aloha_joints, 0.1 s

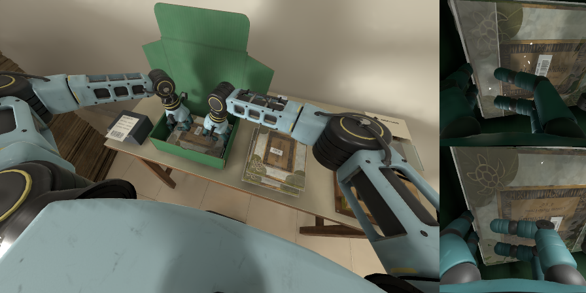R joints 80 -9 -97 67 85 -72 -14, 433 155 30, 0 16 -99, 0 99 16, 27, tips 19 -61 130, 19 -17 103, -19 -17 103, -19 -62 130. L joints 87 69 -104 109 -89 69 -51, 434 277 31, 0 -17 -99, 0 -99 17, 31, tips 19 -16 115, 19 -63 129, -19 -63 129, -19 -17 103. Torso joints 677. Base. Camera 117 23 541, 48 15 -87, 31 -95 0
[1.522, 1.209, -1.813, 1.909, -1.555, 1.197, -0.897, 0.27, 0.019, -0.016, 0.115, 0.019, -0.063, 0.129, -0.019, -0.063, 0.129, -0.019, -0.017, 0.103, 1.400, -0.150, -1.686, 1.163, 1.490, -1.262, -0.247, 0.25, 0.019, -0.061, 0.130, 0.019, -0.017, 0.103, -0.019, -0.017, 0.103, -0.019, -0.062, 0.130, 0.677, 0.000, 0.000, 0.000]

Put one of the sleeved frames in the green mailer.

[1.531, 1.169, -1.834, 1.918, -1.651, 1.255, -0.817, 0.23, 0.019, -0.016, 0.115, 0.019, -0.058, 0.131, -0.019, -0.058, 0.131, -0.019, -0.018, 0.103, 1.410, -0.234, -1.715, 1.060, 1.493, -1.345, -0.259, 0.21, 0.019, -0.058, 0.131, 0.019, -0.017, 0.103, -0.019, -0.017, 0.103, -0.019, -0.057, 0.131, 0.677, 0.000, 0.000, 0.000]
